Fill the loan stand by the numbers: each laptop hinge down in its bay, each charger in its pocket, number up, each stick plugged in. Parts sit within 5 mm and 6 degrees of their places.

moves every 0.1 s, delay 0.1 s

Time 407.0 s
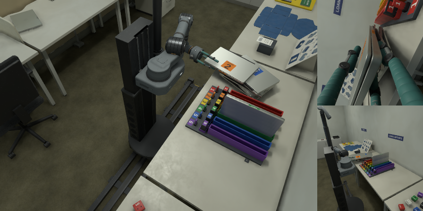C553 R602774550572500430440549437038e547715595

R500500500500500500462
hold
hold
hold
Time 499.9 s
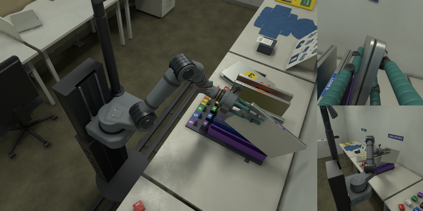C553 R615720398583516446484415450031e524659422

R478516514
R479517513
R480518513
R482517511
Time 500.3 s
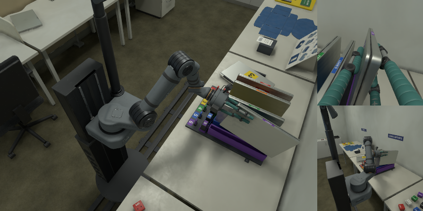C553 R607726403583516447484415450031e524662429

R484517510
R486515508
R489513506
R490511505
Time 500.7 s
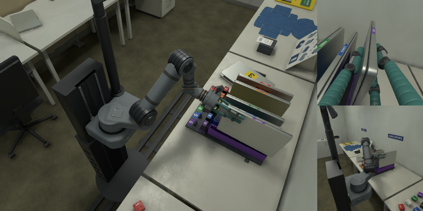C553 R601733407583516446484415450031e524666436

R488508507
R485507509
R483502511
R481498513
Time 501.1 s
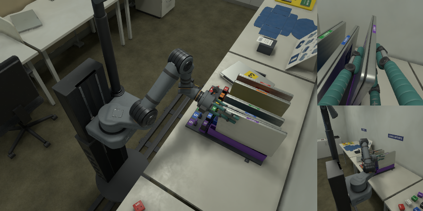C553 R596737410583517446485415449031e523667441

R481497512
R483497510
R489496507
hold
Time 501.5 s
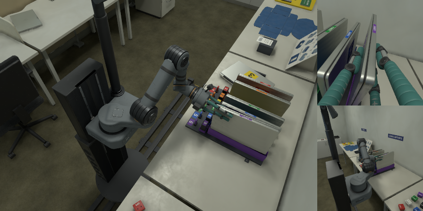C553 R590737414582518446485415449030e519667445

hold
hold
R501500500502499503500
R505504498504499505500
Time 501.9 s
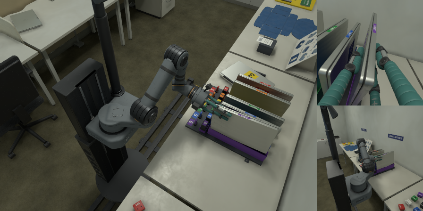C553 R590737414582518446486415449030e519666444

R506509496505499506500
R505512497505499506500
R503514499504500505500
R500514502502499504500
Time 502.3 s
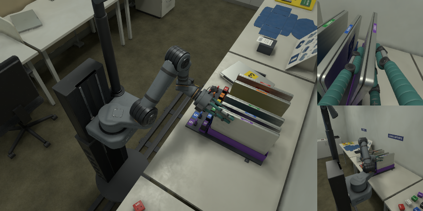C553 R594744412579532448495418442030e521664439

R498511503502499502500
R497507503501499501500
R497503503501500501500
R499501501501500501500
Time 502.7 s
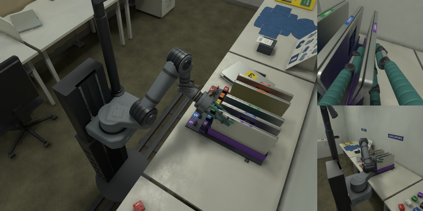C553 R593748412579534449497419442030e523666439

hold
hold
R500502500502500503529
hold
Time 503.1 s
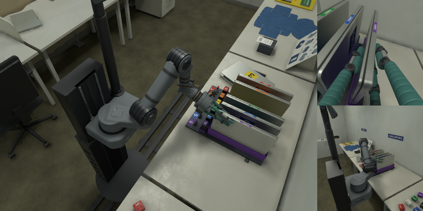C553 R594748412579535449498419441032e523665439

hold
hold
hold
hold
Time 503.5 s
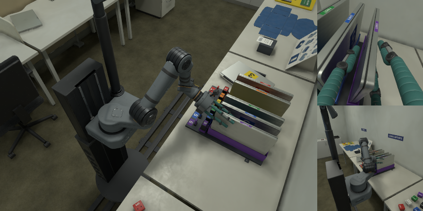C553 R593748412578537450499420440060e522665438

hold
hold
hold
hold
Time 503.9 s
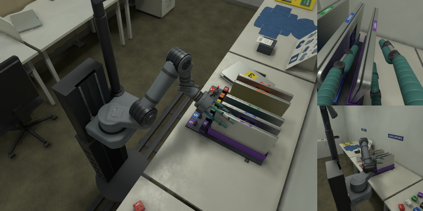C553 R593748412578537450499420440060e522665438

hold
hold
hold
R500488500
R500473500
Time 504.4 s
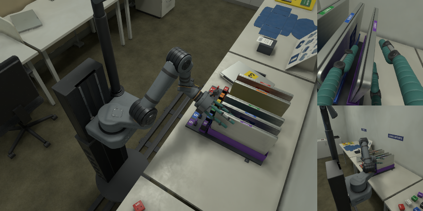C553 R594746412578537449499420440060e521663437

R499460500
R499453499
R500459500
R500470500
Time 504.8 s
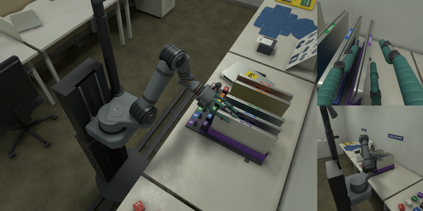C553 R593730412578537450499420440060e511652428

R501485500
hold
hold
R500500500500500499500
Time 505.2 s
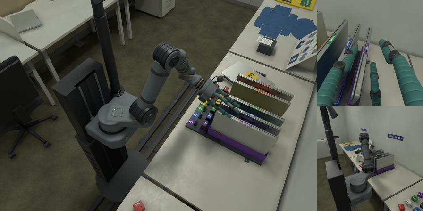C553 R593725412578537450499420440060e509650427

hold
hold
hold
B500504500
B500512500
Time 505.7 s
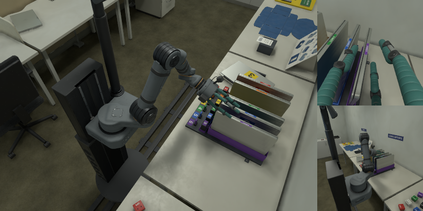C553 R593725412578537450499420440060e509650427

B500521500
B500529500
B500537500
B500544500
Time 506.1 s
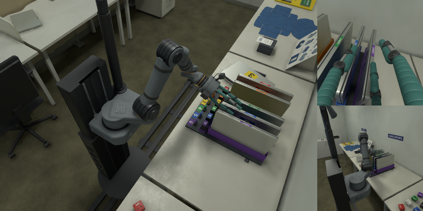C553 R600724422578537450499420440060e515650437

B500550500
B500556500
B500561501
B500565501
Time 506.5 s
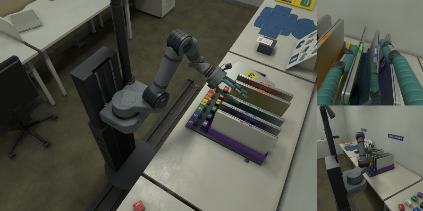C553 R613724443578537450499420440060e528650457

B500568500
B500569500
B500570500
B500570500
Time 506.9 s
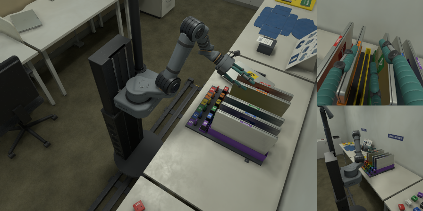C553 R627725465578537450499420440060e545650483

B500568500
B500567500
B500563500
B500559501
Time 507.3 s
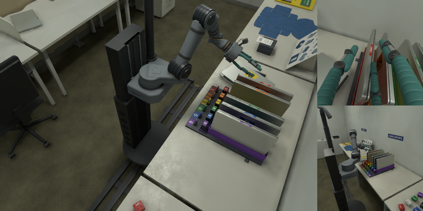C553 R645725493578537450499420440060e561650507

B500553501
B500547500
B500540500
B500533500
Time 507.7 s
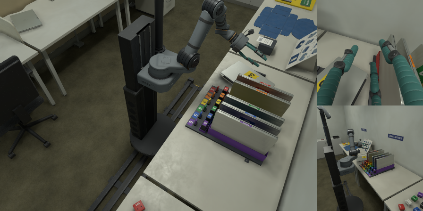C553 R657725511578537450499420440060e572650525

B500526500
B500517500
B500508500
hold
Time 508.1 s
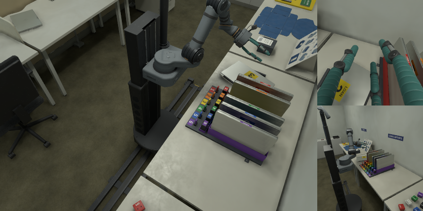C553 R661725518578537450499420440060e576650532

hold
hold
hold
hold
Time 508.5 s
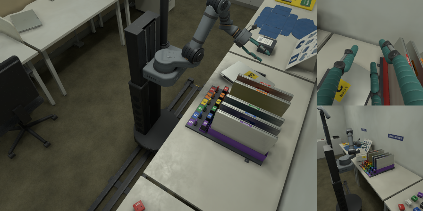C553 R661724517578537450499420440060e576650532

hold
hold
R500503500
R500509500e500509500
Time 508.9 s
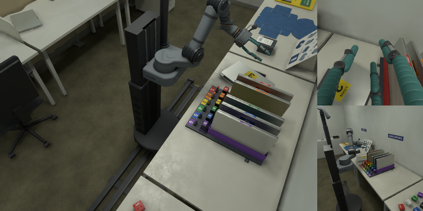C553 R661725517578537450499420440060e577650532

R500517500e499517499
R500523500e501523500
R500525500e503522502
R500522500e502521502
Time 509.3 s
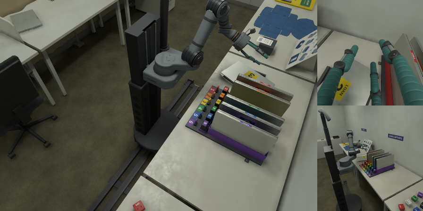C553 R661734517578537450499420440060e577659532

R500519500e500519500
R500518500e499519500
R500519500e499520499
R500515501e496518497
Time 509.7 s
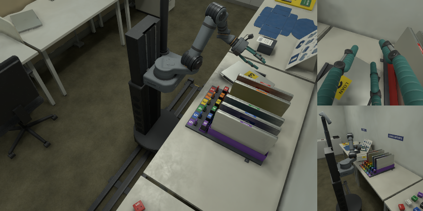C553 R661743517578537450499420440060e577667532

R500507500e497510497
hold
hold
hold
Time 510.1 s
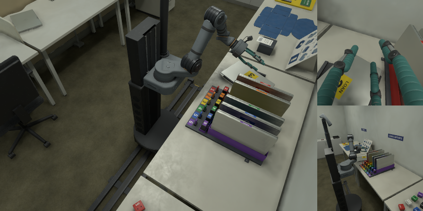C553 R661744517578537450499420440060e576670532

hold
R502502499502502500500
R503502499504505499500
R503502501508508498500
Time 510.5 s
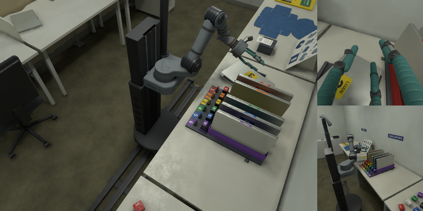C553 R662745517576538448495423437060e577670532

R501501502511511496500
R500500502513513496500
R501500502513513496500
R501500502513513496500
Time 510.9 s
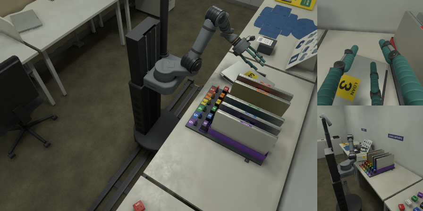C553 R662745518568544442477437426060e579671534

R501501502513513496500
R501501502513513496500
R501500502513513495500
R500500502513513495500
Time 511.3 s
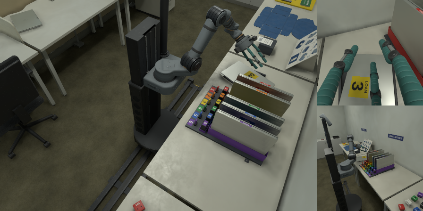C553 R663745519560551439460452422060e581672536

R500500502513513496500
R501501503513513496500
R501501503513513496500
R501501502513513496500
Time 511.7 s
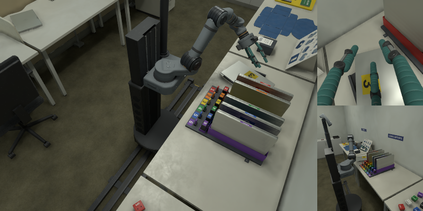C553 R663746520551560438442471424060e583673536

R501500502513513496500
R501500502513512496500
R501500503513512495500
R501500502513513495500
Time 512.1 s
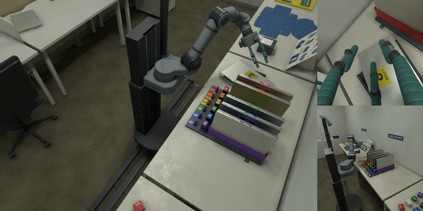C553 R663746521544569442427490433060e584673535

R501501502513513496500
R501501502513513496500
R501501503513513496500
R501500503513513496500
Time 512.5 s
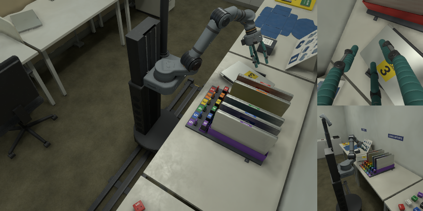C553 R664746523536578449413509451060e586674533

R501500503513513496500
R501501503513512496500
R501501503513512496500
R501500503511511496500
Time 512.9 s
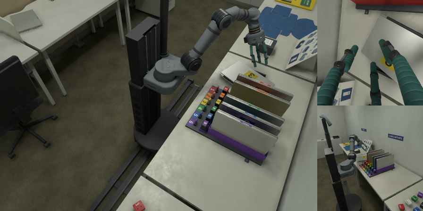C553 R664746524533584458407520469060e587674530

R501500503508508497500
R501500502504504499500
hold
R500500500500500500500
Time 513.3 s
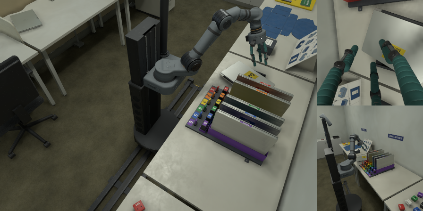C553 R664746525532587461406525478060e588674529

hold
R501501498
R506508492
R512517484
R519527475
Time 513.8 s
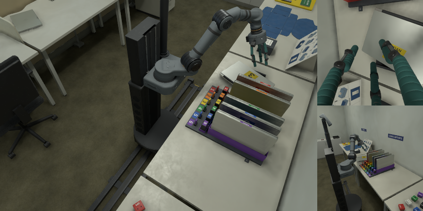C553 R666748522532586461406525478060e590675528

R523532469501501500500
R525535467
R526535467
R526534467500500499500
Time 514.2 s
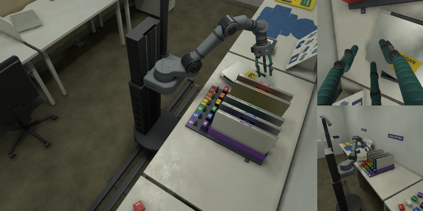C553 R676763509531587461405524479060e600683521

R525535467500501499500
R523535470
R521535474
R512530486
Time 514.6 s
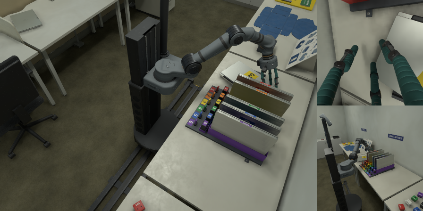C553 R687780494530587461405524480060e610694515

R503525497
R497513509
R493504516500498499500
R493500526500495499500
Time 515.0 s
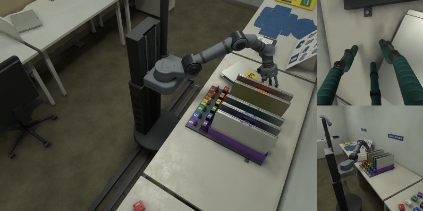C553 R687787495531587461405525480060e611696516

R493501534500492500500
R492502544501490501500
R491502546501490501500
R489502545501491501500
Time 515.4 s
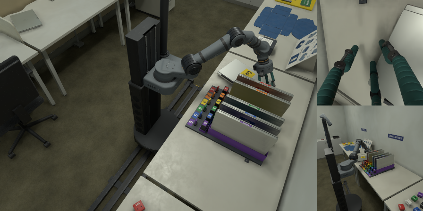C553 R685787510537586465409526467059e608693522

R487502543501491501500
R486502543501491501500
R485502543501490501500
R484502542500490501500
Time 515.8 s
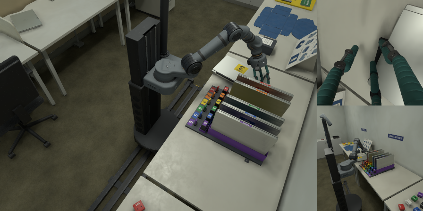C553 R680787526542586471415526455059e604690529

R483502541500491501500
R481502541501491501500
R480503539501491501500
R479503536501492502500
